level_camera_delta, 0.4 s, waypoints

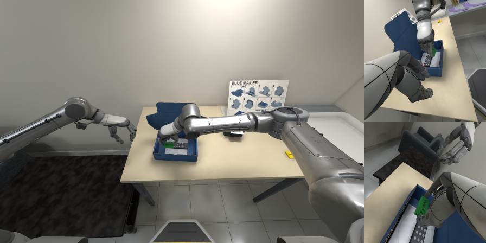R -75 550 374, -2 100 0, -100 -2 5, 32, tips 13 16 134, 16 79 135, 7 49 68, -11 47 60. L -273 487 358, 12 96 -23, -89 0 -46, 29, tips 15 -28 134, 25 -73 135, 7 -73 135, -11 -74 132. Base. Head 0 45. Camera 665, 0 71 70, 100 0 0

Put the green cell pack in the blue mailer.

R502523504500500500485t499512499i502489498m500500500r500500500 L500500500500500500500t500500500i500500500m500500500 B500500500
